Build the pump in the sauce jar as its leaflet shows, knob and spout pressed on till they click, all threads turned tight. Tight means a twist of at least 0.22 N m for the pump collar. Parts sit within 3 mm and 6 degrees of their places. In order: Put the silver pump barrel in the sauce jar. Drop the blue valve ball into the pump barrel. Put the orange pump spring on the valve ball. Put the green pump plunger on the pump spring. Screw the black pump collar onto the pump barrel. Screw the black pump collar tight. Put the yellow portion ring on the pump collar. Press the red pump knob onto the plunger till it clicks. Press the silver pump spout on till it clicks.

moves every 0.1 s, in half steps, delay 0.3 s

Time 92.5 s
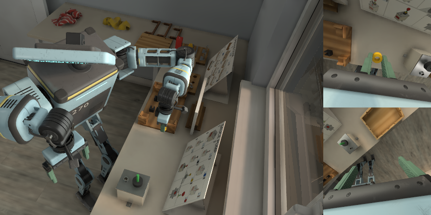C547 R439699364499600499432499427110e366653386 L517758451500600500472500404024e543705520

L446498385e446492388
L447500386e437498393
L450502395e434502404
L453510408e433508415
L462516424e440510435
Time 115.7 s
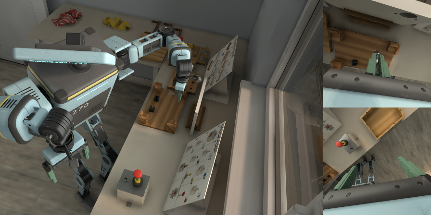C547 R439699364499600499432499427110e366654386 L539764509500600501473501404009e528713585

L446494382e546480374
L446494382
L445494383
L442494383
L440494384e498488368
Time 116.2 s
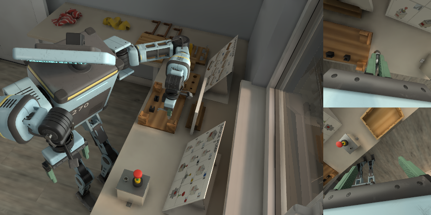C547 R439699364499600499432499427110e366653386 L524762476500600501473501404009e543707550

L439496386e485488369
L437498387e474494371
L435500387e465494379
L435504387
L434506390
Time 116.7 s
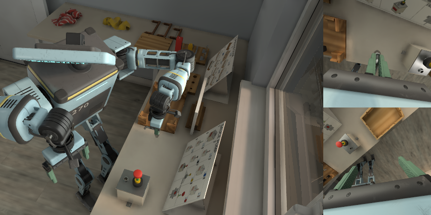C547 R439699364499600499432499427110e366654386 L509761447500600501473501404009e541705513

L431510392
L434514401e432508405
L437518411e433508421
L449520427e439514434
L462524445e453516456
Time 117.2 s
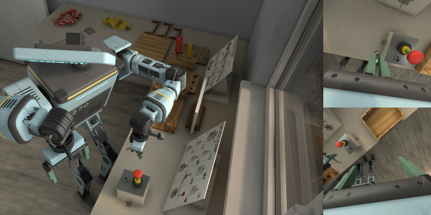C547 R439699364499600499432499427110e366653386 L490763417500600501473501404009e525706482

L479526468e472514474
L492522485
L500516497
hold
hold
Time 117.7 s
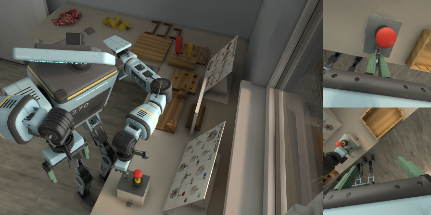C547 R439699364499600499432499427110e366654386 L478769401500600500473500404009e513710470

hold
L499502501
L499506501
L501510501
L501514501
L500516500
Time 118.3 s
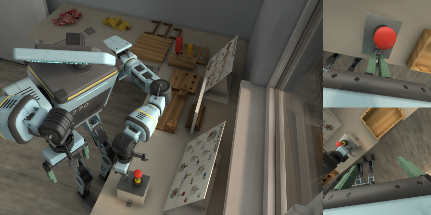C547 R439699364499600499432499427110e366654386 L478771401500600500473500404009e513710470

L500516500
L500516500
L500516500
L500516500
L500520500
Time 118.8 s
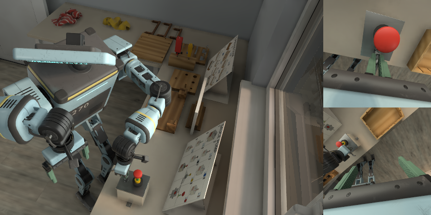C547 R439699364499600499432499427110e366654386 L478774401500600500473500404009e513713470

L500526500
L503532500
hold
hold
hold
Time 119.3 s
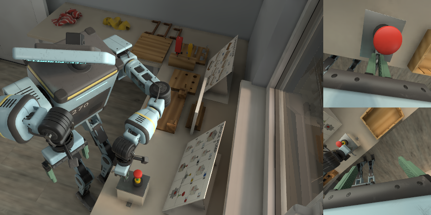C547 R439699364499600499432499427110e366654386 L478776401501600499473500404009e513714470

hold
L503516500
L503504500
L503498500
hold
L501496499
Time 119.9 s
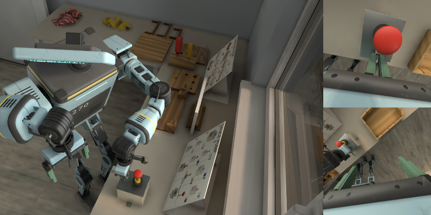C547 R439699364499600499432499427110e366654386 L478776401500600500472500404009e513714470

hold
hold
L500500500
hold
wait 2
L500500500500500500516
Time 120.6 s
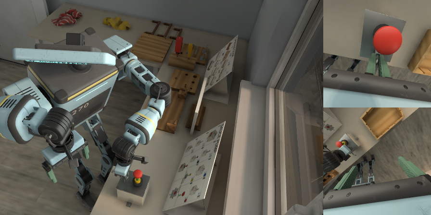C547 R439699364499600499432499427110e366654386 L478776401500600500472500404009e513714470

hold
hold
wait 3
L500480500
L501456501
L501432501
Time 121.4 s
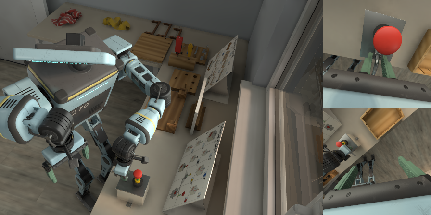C547 R439699364499600499432499427110e366654386 L478775401501600500473500404025e513714470

L500416503
L491410514e501450507
L481414527e504450510
L471430542e510458518
L464446553e513464521
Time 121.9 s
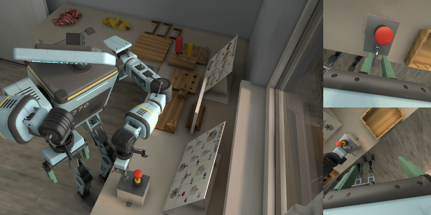C547 R439699364499600499432499427110e366654386 L478756403500600500473500404025e514704471

L467458550
L473472542501500501500
L478482530
L488488519
L494494508
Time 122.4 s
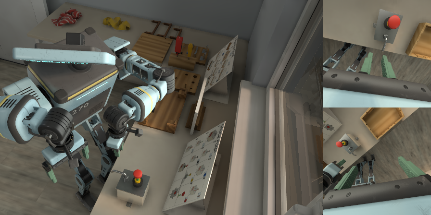C547 R439699364499600499432499427110e366654386 L469742415500600499472500404025e517695476

hold
L500500500
hold
L500500500
hold
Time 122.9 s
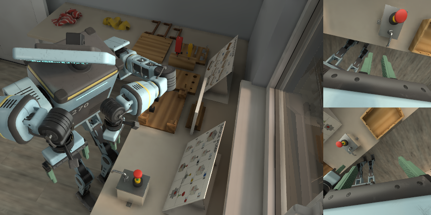C547 R439699364499600499432499427110e366654386 L468740418500600500472500404025e517694477

hold
hold
hold
hold
hold
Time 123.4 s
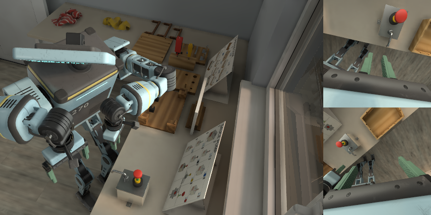C547 R439699364499600499432499427110e366654386 L468740418500600500472500404025e517694477

hold
hold
hold
hold
hold
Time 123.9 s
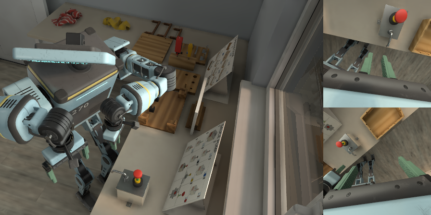C547 R439699364499600499432499427110e366654386 L468740418500600500472500404025e517694477

done
